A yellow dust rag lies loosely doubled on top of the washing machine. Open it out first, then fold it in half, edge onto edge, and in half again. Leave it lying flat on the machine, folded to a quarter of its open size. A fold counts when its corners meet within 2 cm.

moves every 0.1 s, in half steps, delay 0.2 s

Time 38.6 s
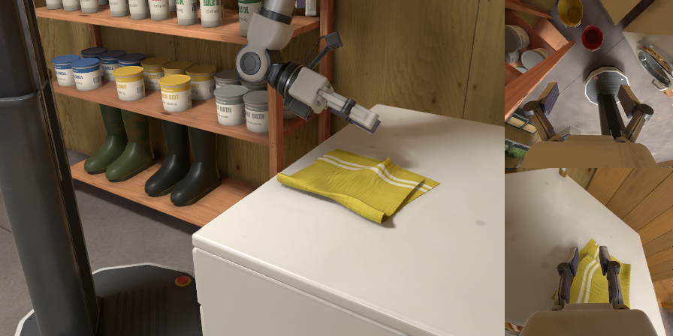C526 R542583455578535448470449420038e518487488 L531567608500600500515500401096e496442602

R484486495523516500500
R486486496522514501503
R488490497518512501500
R490492497513508501500
R492496498507506500500
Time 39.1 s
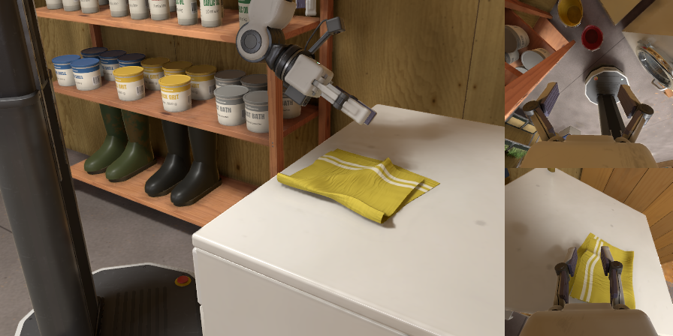C526 R539579455572546447460465415042e519478488 L531567608500600500515500401096e496442602

hold
hold
R495502501505502499500
R492508502509506496500
R488512505516512493500
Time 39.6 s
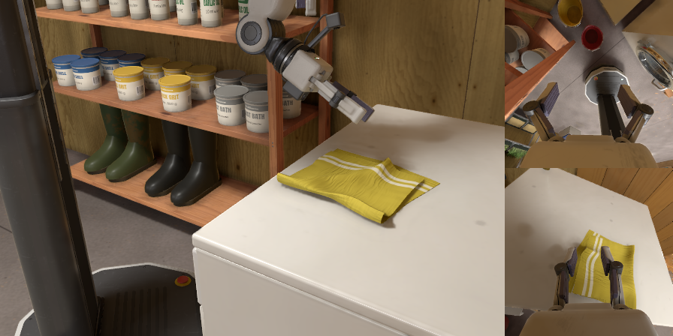C526 R538579454570548447457469415042e519477488 L531567608500600500515500401096e496442602

R484516507517514491500
R483518509519516490500
R482522508519516490500
R483526506521516491500
R483532506520516493503
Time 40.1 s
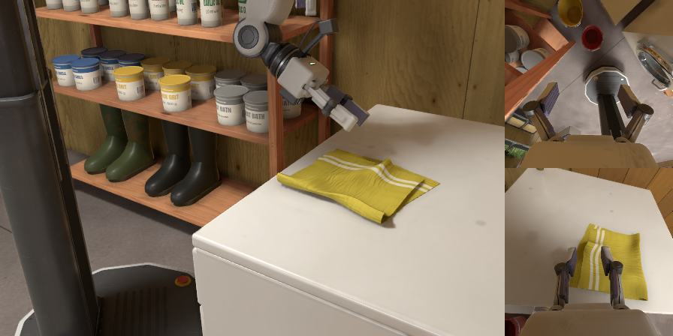C526 R535583456568551446446485417042e518480491 L531567608500600500515500401096e496442602

R487544506516514493500
R488556505512510495500
R492554502
R496540500
R497520501
